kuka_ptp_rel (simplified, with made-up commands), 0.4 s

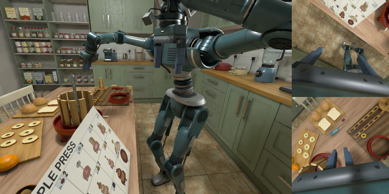R joints 106 47 -105 97 -106 90 -78, 542 -309 327, 29 -35 -89, -79 -61 -2, 22. L joints 126 73 -97 122 114 -107 52, 329 307 420, 0 0 -100, 0 -100 0, 110. Torso joints 466. Base. Camera 599 700 490, -42 -84 -35, -90 44 2

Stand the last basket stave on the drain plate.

R: PTP_REL {A1 -1.98, A2 13.35, A3 -2.12, A4 0.94, A5 -3.89, A6 0.74, A7 4.44}
